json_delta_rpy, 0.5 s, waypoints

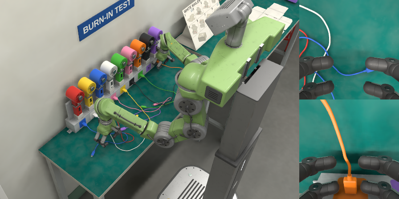R 620 -380 25, 22 -12 -97, 4 99 -11, 26, tips 19 -23 130, 18 19 130, -18 22 130, -18 -21 130. L 428 338 109, 0 0 -100, 0 100 0, 38, tips 18 27 131, 18 -27 131, -18 -27 130, -18 27 130. Base. Camera -344 1065 1531, 40 -56 -73, -79 -61 3

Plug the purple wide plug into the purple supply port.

{"right": {"position": {"x": -7.0, "y": -0.7, "z": 12.2}, "rotation": {"roll": 0.0, "pitch": 0.2, "yaw": -0.1}, "grip": 0.30, "thumb": {"thumb_x": 0.0, "thumb_y": -4.0, "thumb_z": 0.6}, "index": {"index_x": 0.0, "index_y": 8.1, "index_z": 0.6}, "middle": {"middle_x": 0.0, "middle_y": 6.0, "middle_z": 1.0}, "ring": {"ring_x": 0.0, "ring_y": -5.8, "ring_z": 0.5}}, "left": {"position": {"x": -0.9, "y": 0.0, "z": 0.3}, "rotation": {"roll": -0.1, "pitch": -0.1, "yaw": 0.0}, "thumb": {"thumb_x": 0.6, "thumb_y": 0.7, "thumb_z": -0.1}, "index": {"index_x": 0.0, "index_y": 0.5, "index_z": -0.2}, "middle": {"middle_x": 0.0, "middle_y": -0.5, "middle_z": -0.2}, "ring": {"ring_x": 0.0, "ring_y": 0.2, "ring_z": -0.1}}, "base": {"forward": -0.2, "left": 0.0, "turn_left": -0.1}}
